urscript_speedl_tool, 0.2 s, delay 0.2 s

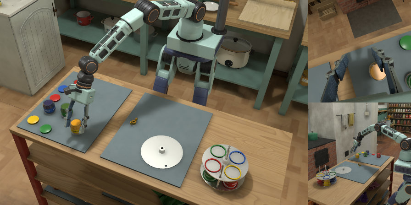R -318 1090 1014, -24 87 -44, -88 0 48, 67. Base. Camera 1999, 2 68 73, 100 -3 0

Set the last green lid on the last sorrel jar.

speedl(in_tool([0.000, 0.000, 0.000, 0.00, 0.00, 0.00]), a=5)
rq_move(132)
set_base([0.001, -0.160, 0.00])
